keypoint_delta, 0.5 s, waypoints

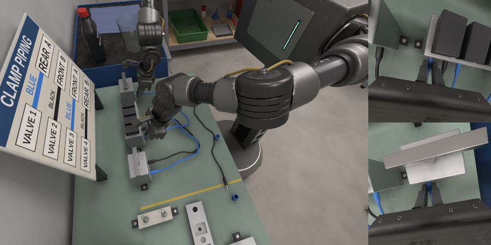R -186 630 579, -34 93 -12, -28 3 96, 11. L -121 629 357, -40 92 -1, -27 -11 96, 11. Camera 680, 3 83 56, 100 -4 0

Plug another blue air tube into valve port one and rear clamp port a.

R489501497493499511499498490 L489501497499500489493498510
